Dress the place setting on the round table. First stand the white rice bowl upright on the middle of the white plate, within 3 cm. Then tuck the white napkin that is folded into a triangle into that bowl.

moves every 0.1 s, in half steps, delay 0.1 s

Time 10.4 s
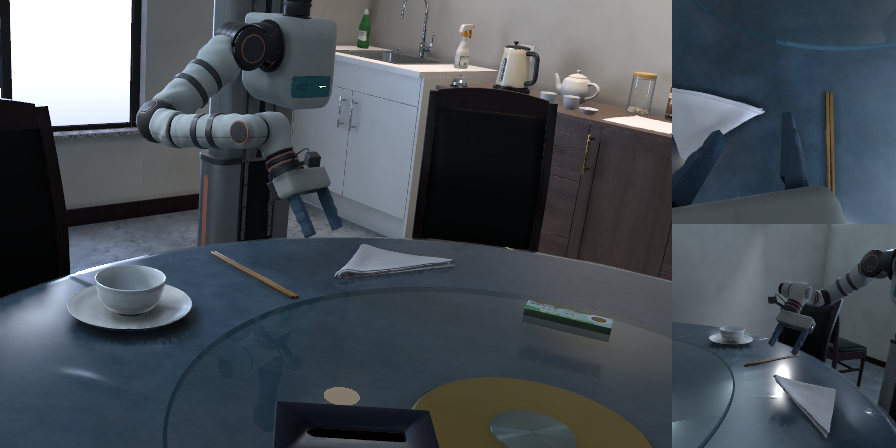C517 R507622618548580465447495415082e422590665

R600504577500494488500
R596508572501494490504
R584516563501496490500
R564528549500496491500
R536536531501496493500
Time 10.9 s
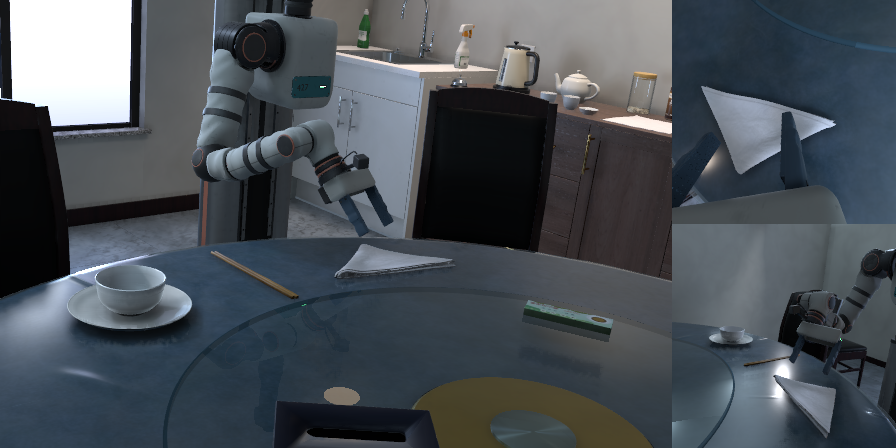C517 R529625634556576466450499414093e443607681

R515536514
R505522504
R501508502
hold
hold
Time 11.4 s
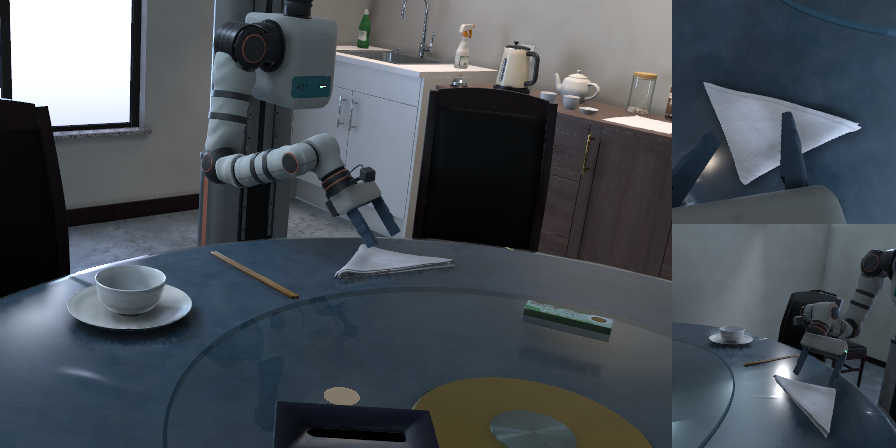C517 R532631637558575467451500413093e447610689

R501500502
hold
R501502502
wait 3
R503514501
R505528502
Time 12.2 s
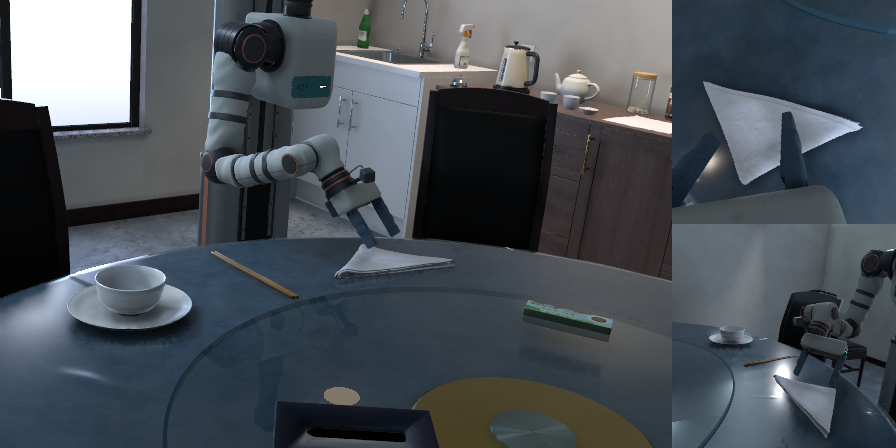C517 R532632637558575467451500413093e447610689

R505532502
R504530503
R502524503
R501520502
hold
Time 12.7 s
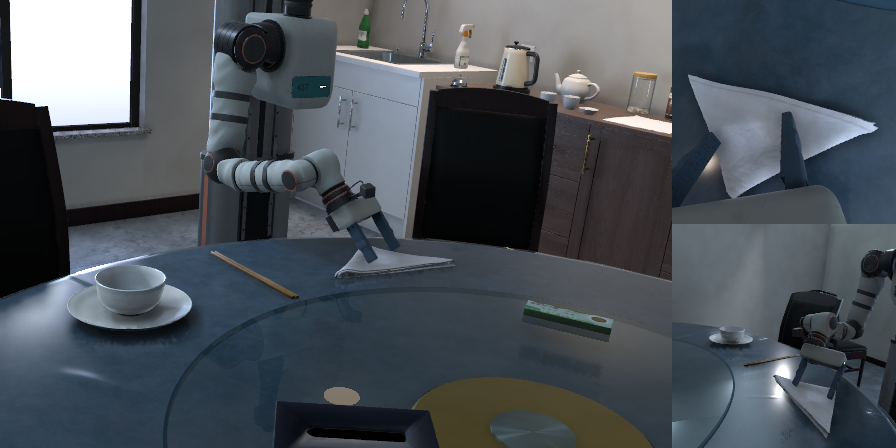C517 R533640637558575467451500413093e447611692

R501502502
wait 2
R501502502
R501506502
R501508502
R501506502
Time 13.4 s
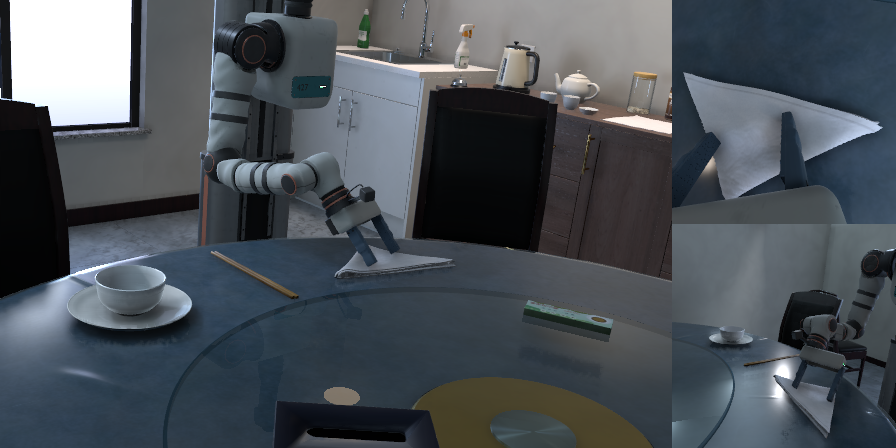C517 R533641637558575467451500413093e447611692

R501508502
R501508502500500500503
hold
R500508500
hold
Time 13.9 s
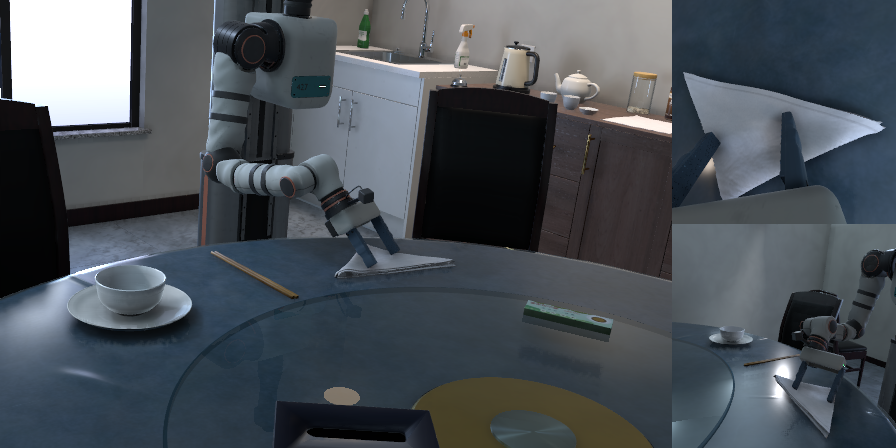C517 R533642637559574467451501413095e447611692

hold
R501508502499500503487
R502508503
R503508505499500503473
R503508505
R503508505501500502486
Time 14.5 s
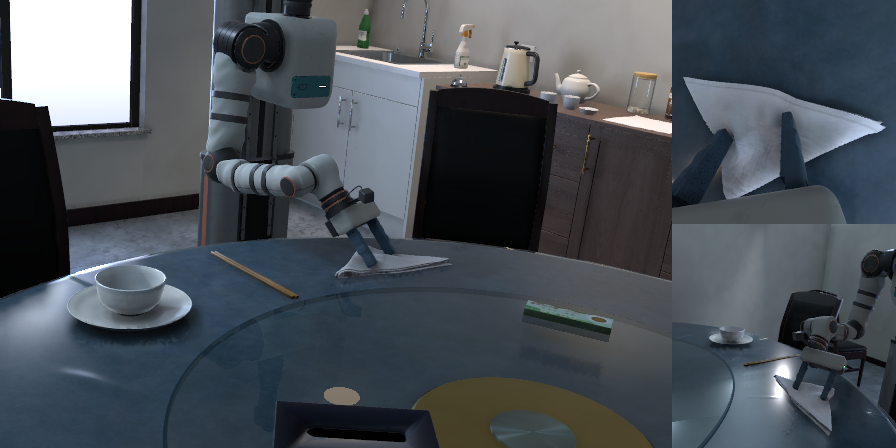C517 R534642638559574467451500413068e447611693

R503508505
R503508505499500503486
R503508505
R503508505501500502486
R503508505
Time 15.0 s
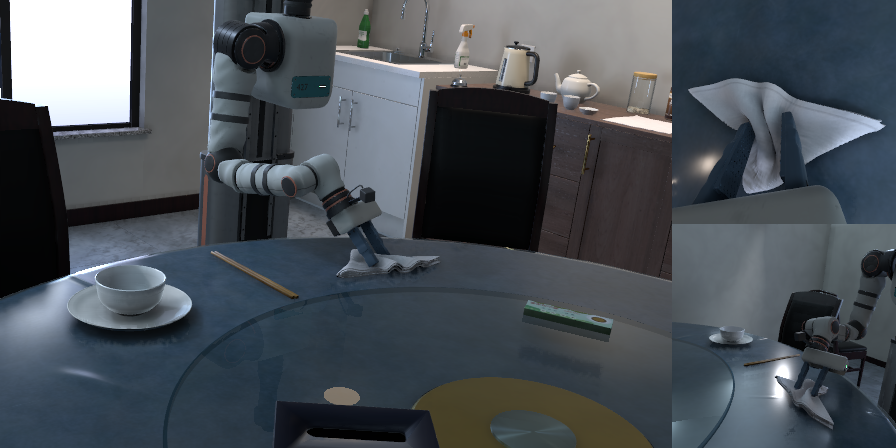C517 R534642639559573467451500413041e448611694

R502508503500500504486
R503508505
R503508505501500502483
R503508505
hold
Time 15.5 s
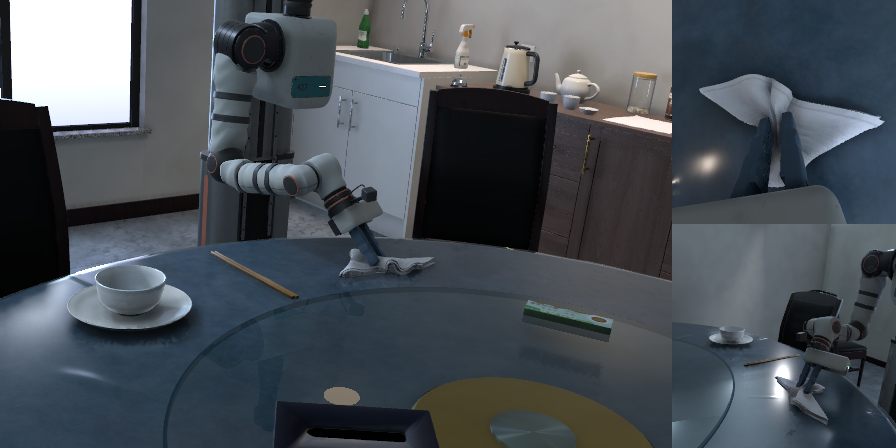C517 R535642640559574467451500413014e448611695

hold
hold
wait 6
R501486502
R501462502
R503436501503504501500
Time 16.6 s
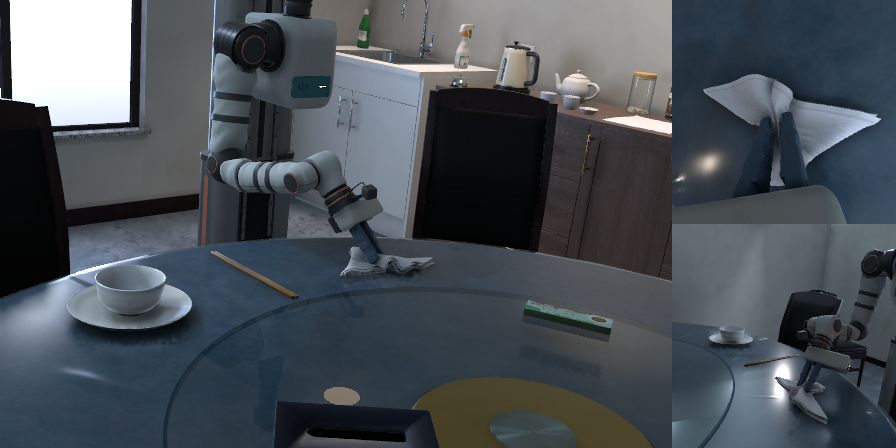C517 R535639640559574467451500413013e449611696

R500418500504510500500
R499400498506514499500
R498388497508518498500
R490388490509520500500
R479398480506522503500
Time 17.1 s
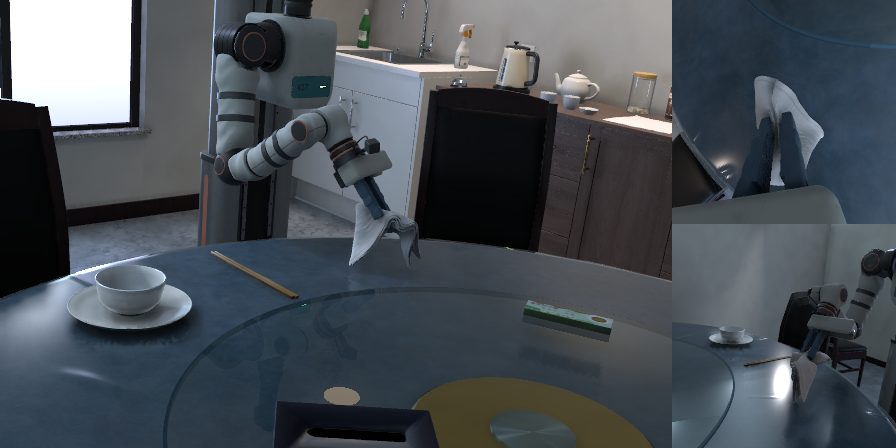C517 R534614639555575465441506419013e454610687

R463428466501526506500
R448460453498528508500
R431482438499526507500
R415492426502526503500
R409494420504526503500
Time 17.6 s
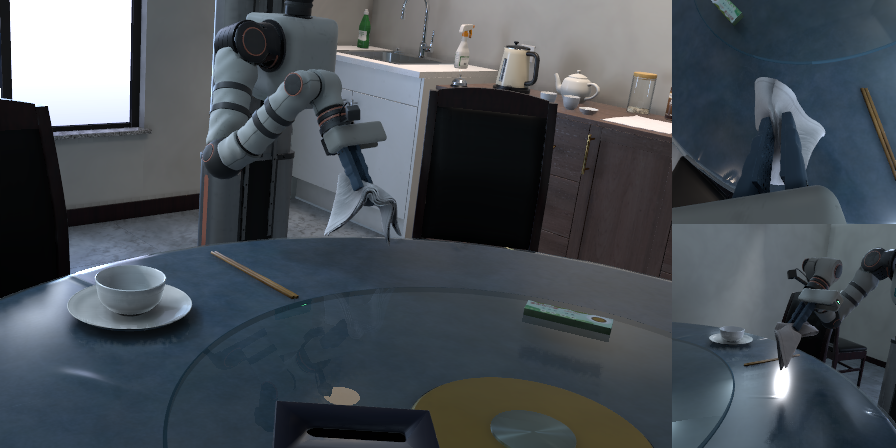C517 R517600624541579455422504437013e444597663

R408494421504526503500
R410496422504526503500
R409496420504526503500
R408494421505526504500
R408494421505528504500
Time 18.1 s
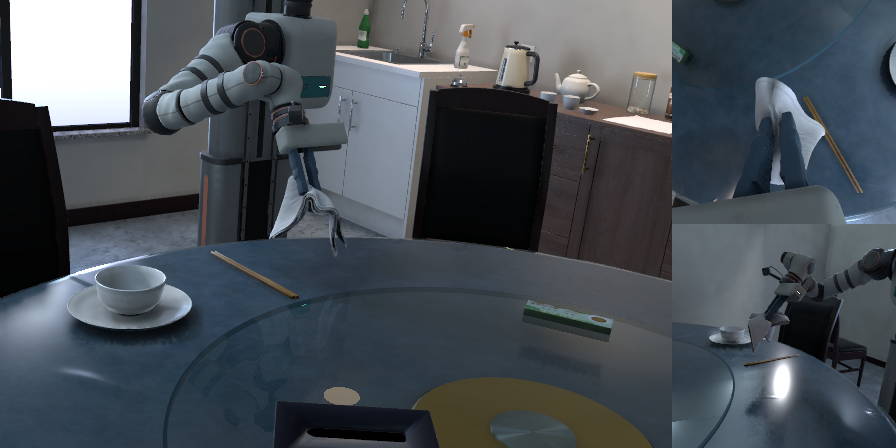C517 R492599602529582451410506457013e418572653

R408496421506532506500
R408498421507536508500
R408498421507536508500
R408498421507536505500
R407498424504536503500
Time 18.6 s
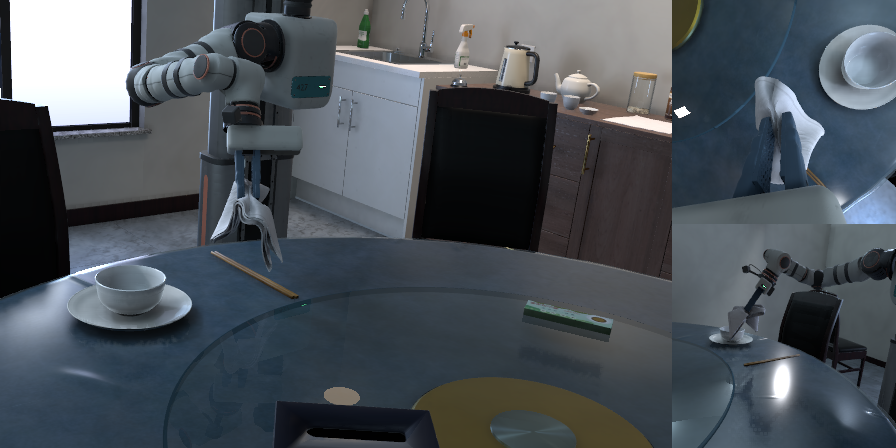C517 R466598580510587452401504487013e415564652

R407500424501534502500
R406498422502534503500
R409500425505536504500
R417500430505534504500
R425500436505530504500
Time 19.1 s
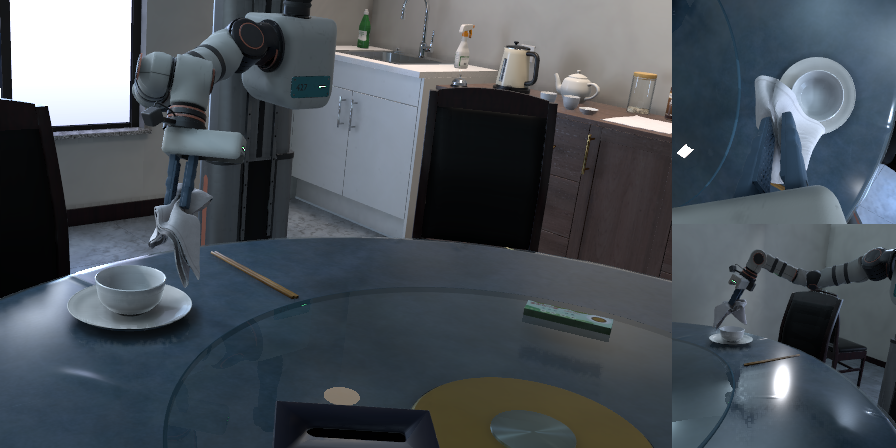C517 R442598560495589455401503516013e422565647

R445500455503522505500
R469500474503514505500
R487498489
R500498500499502503500
R505498504
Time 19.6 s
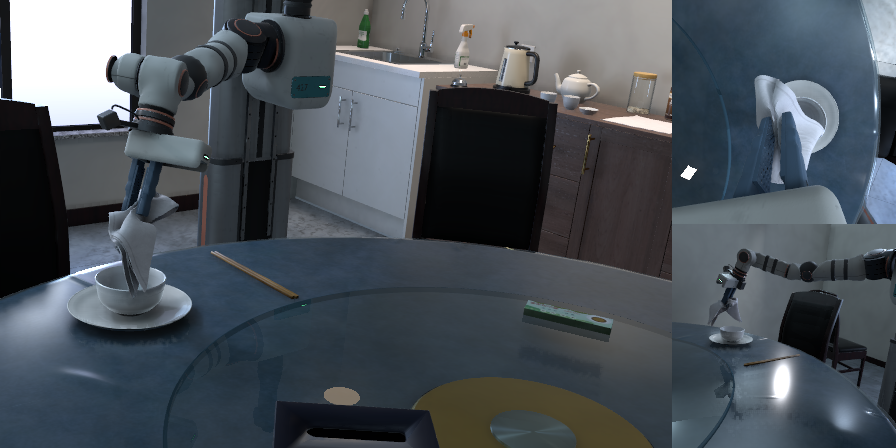C517 R431599551487590458405500530013e434557640

hold
hold
hold
R503496505
R504496507
R501496506
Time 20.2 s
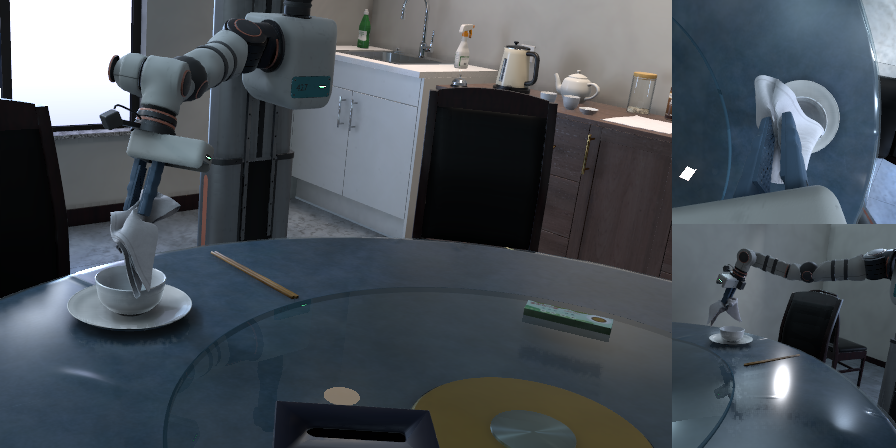C517 R432598551487590458405500530013e434557641

hold
hold
hold
hold
hold
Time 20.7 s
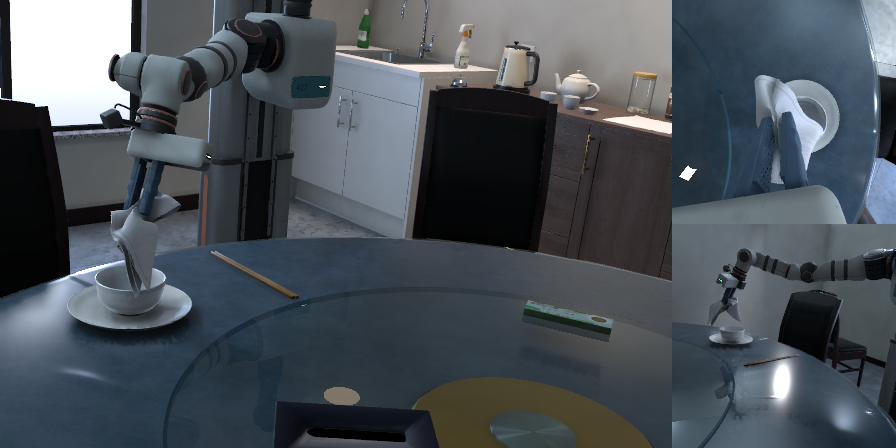C517 R432598551487590458405500530013e434557641

hold
hold
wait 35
R490496524
R483492544
R480490557
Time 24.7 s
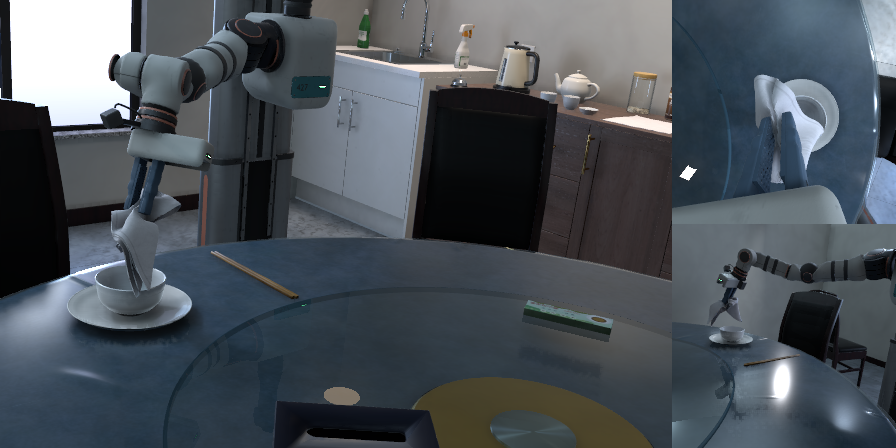C517 R431598554487590458405500530013e427561644

R479490565503504501500
R481494564514506504500
R484500557522508506500
R491522537517506506500
R497544515506504503500
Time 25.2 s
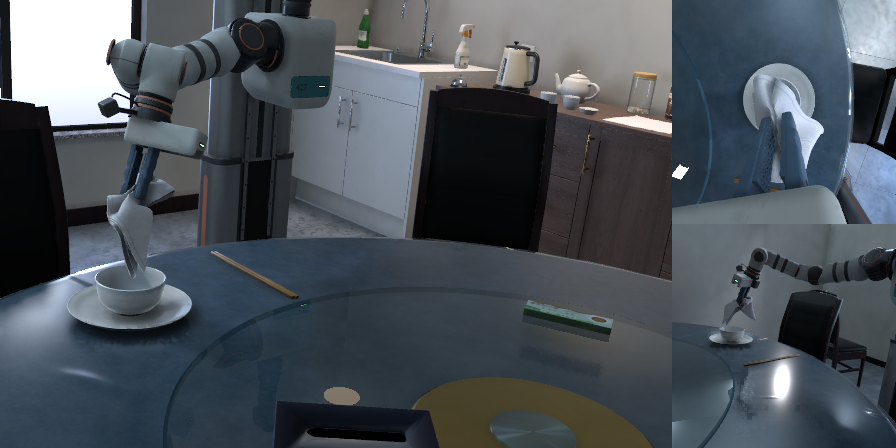C517 R426597568483593467406494532013e416559649

R499556503497502499500
R503558498494500497500
R505554493489498497500
R508546486486498496500
R516522471488498495500
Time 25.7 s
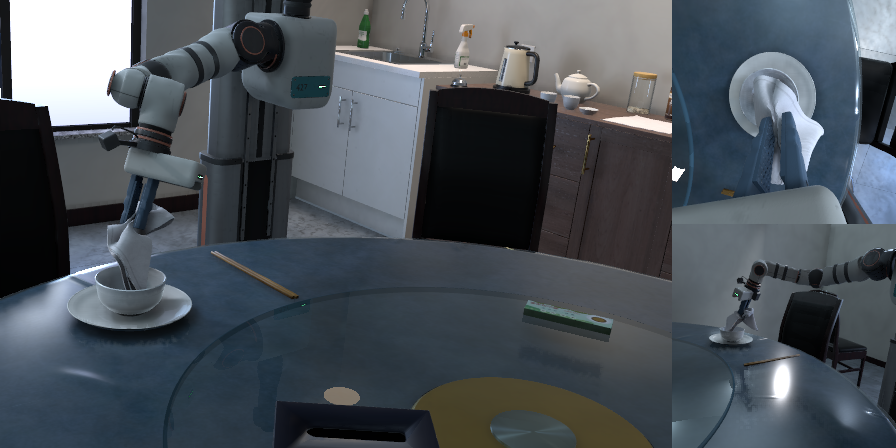C517 R426613568484591463405497532013e415564652

R520498454492498498500
R527488446
R530484447
R530486451490500503500
R523492459483500503500
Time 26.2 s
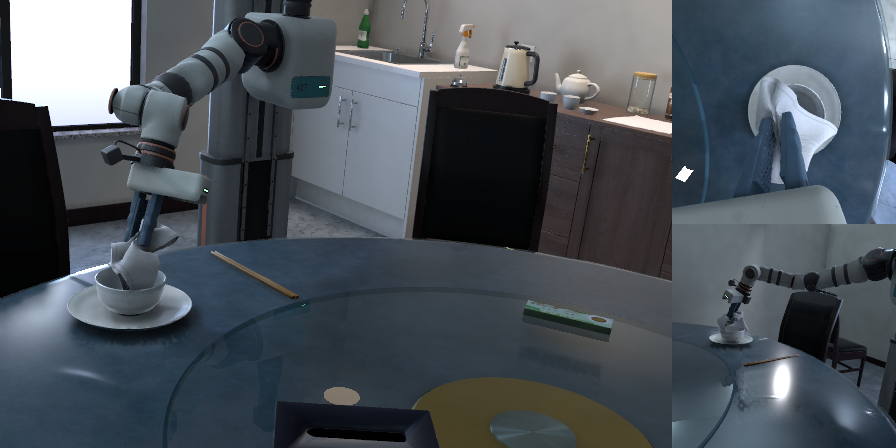C517 R432613554487590458405500530013e431565643

R510514481488502502500
R496534505
R481536520503500501500
R470530528508500498500
R466522533510502497500
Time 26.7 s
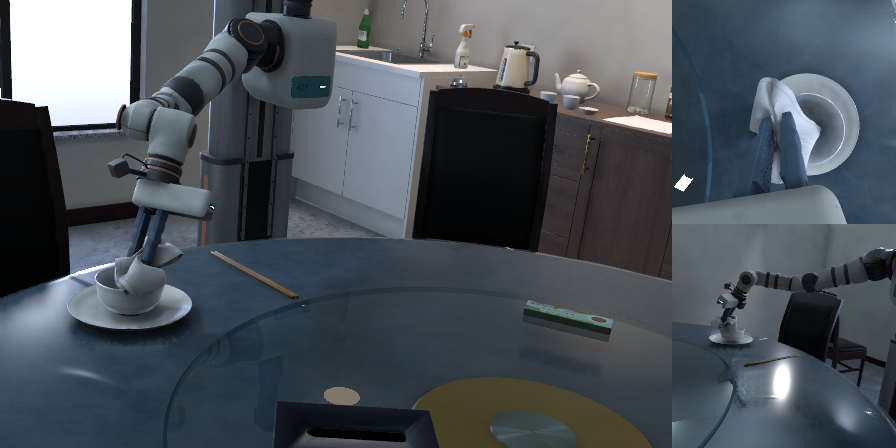C517 R433619552485587453405500530013e431568644

R469518531508502498500
R483526523
R499536514
R508540509
R510540510
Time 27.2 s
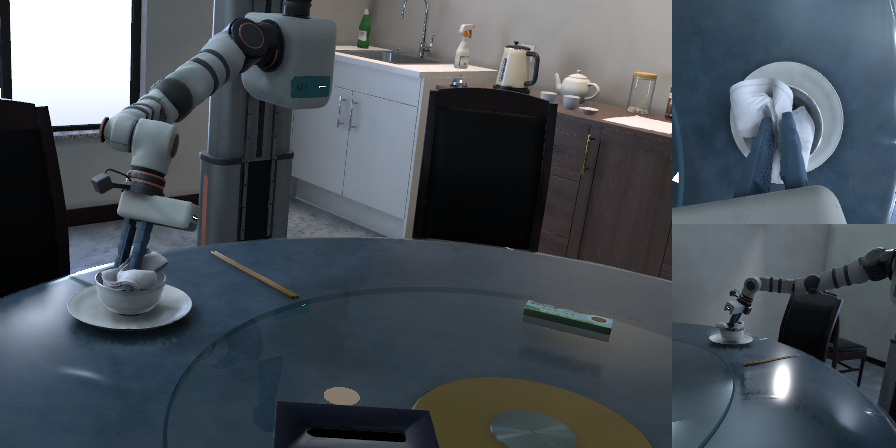C517 R427628558487590458405500530013e427571647

R508536509498502501500
R505530509
R504516507
hold
hold
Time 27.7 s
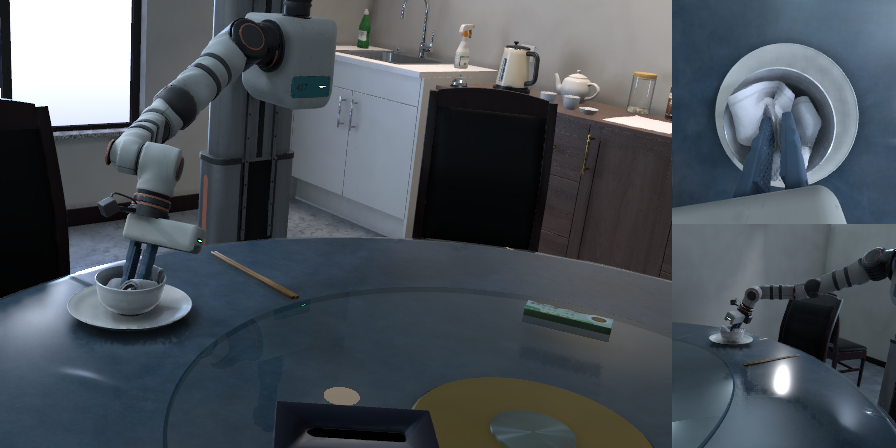C517 R428635559487589457405500530013e428573648

hold
hold
hold
R499500503
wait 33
R497498502500502500510
R493498504500502500514
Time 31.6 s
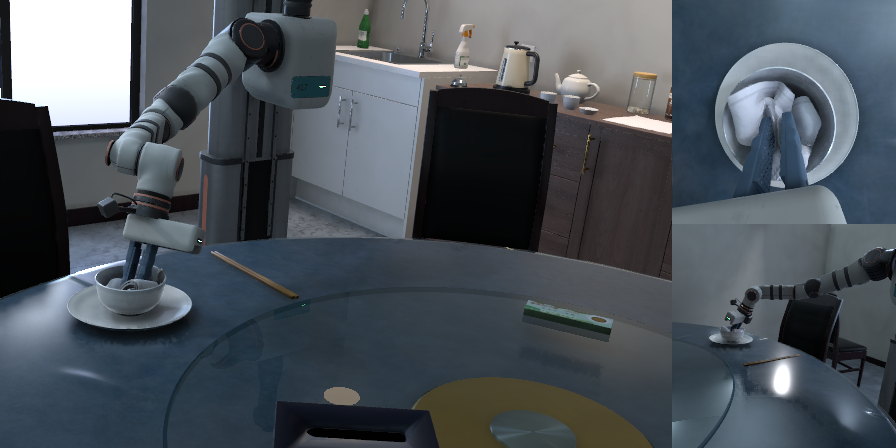C517 R428636559487589457405500530013e428573648

R491500505
R494498506498502501506
R494498506
R494496506500500500500
R499482510
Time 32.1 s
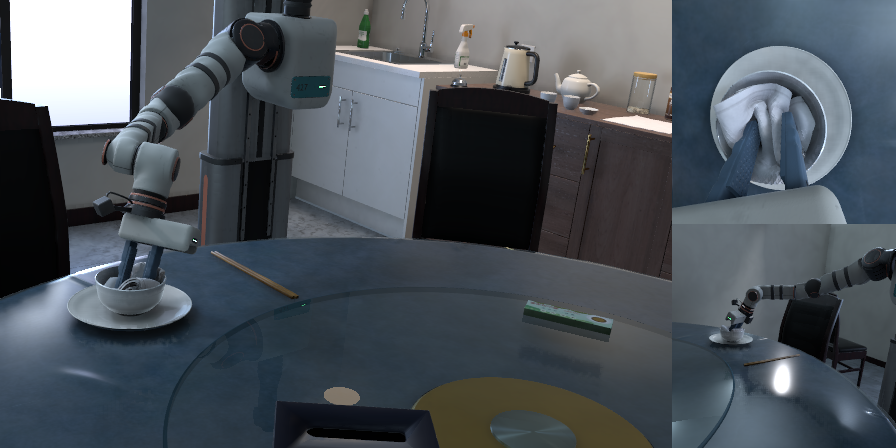C517 R426635560486589457405500531032e426573649

R502464515
R503454517
R505448518
R507438517
R506424515502500499540
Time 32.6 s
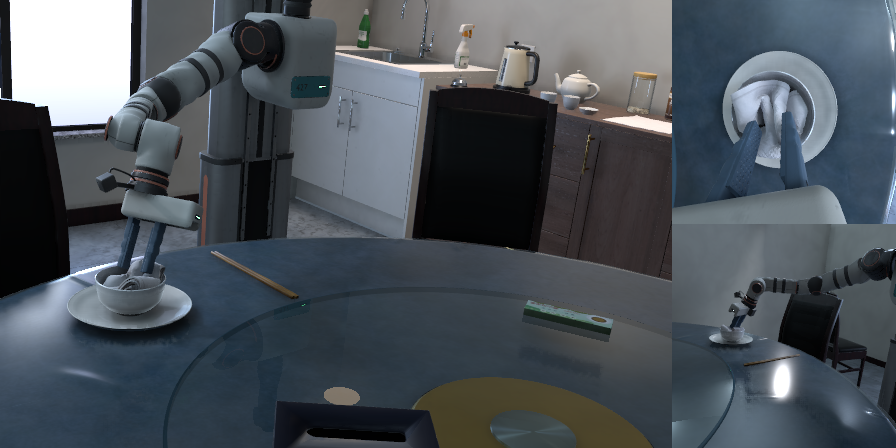C517 R427625563486589457405500531032e420570651

R504412516505502502540
R503408514506502503540
R504426511506502503540
R502452508505502502540
R500476504503502501540
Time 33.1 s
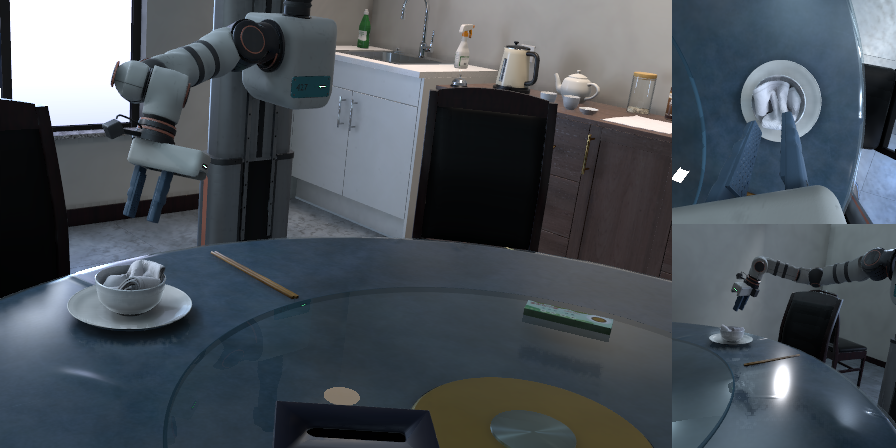C517 R428604566484591461405497532038e415561650

R500492504501502502540
R501498502500500500523
R501498502500500500500
hold
hold
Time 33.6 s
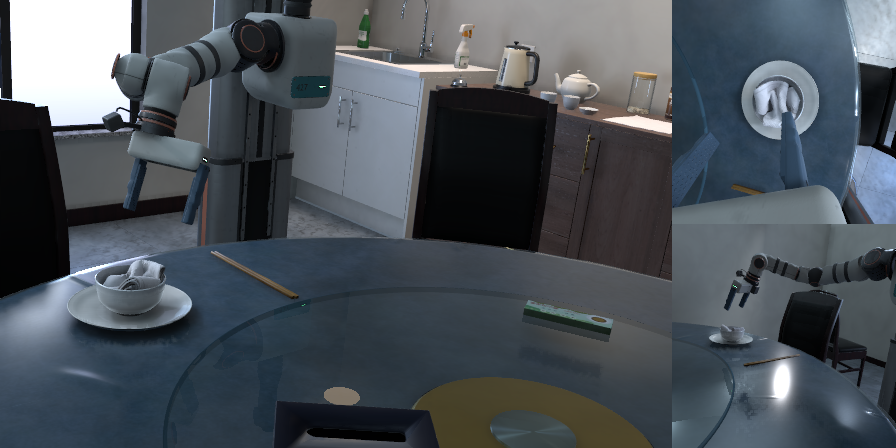C517 R428602566483591462405496532095e416561650

hold
hold
hold
hold
hold
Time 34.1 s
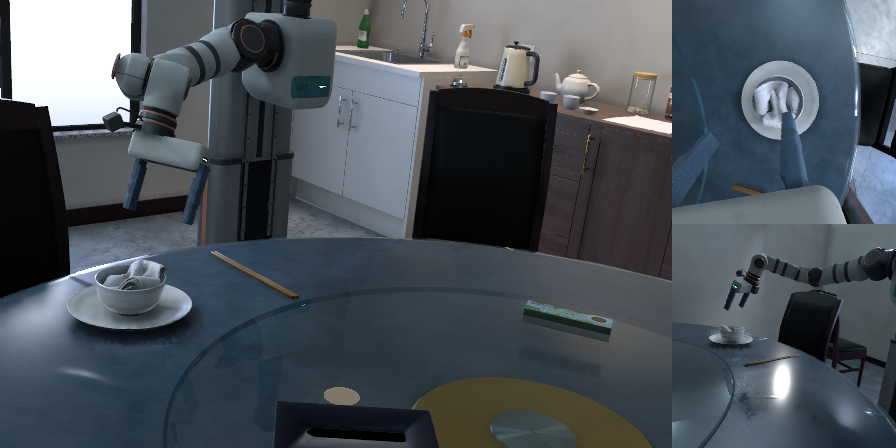C517 R428602566483591462405496532095e416561650

hold
hold
hold
hold
hold
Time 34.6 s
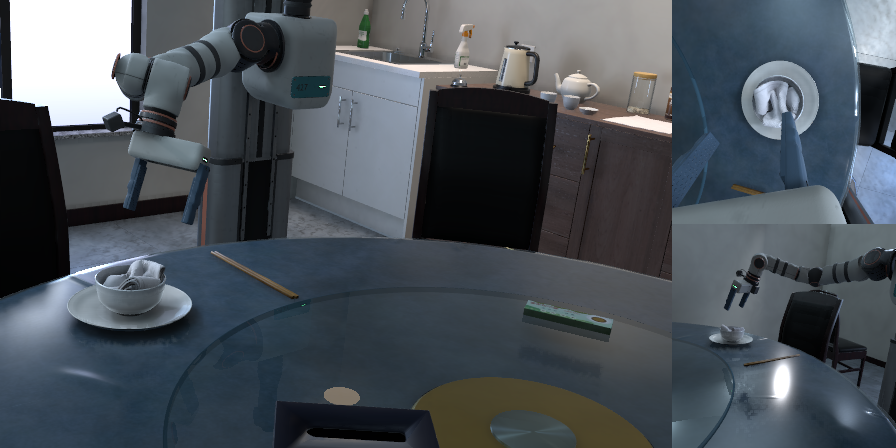C517 R428602566483591462405496532095e416561650

done
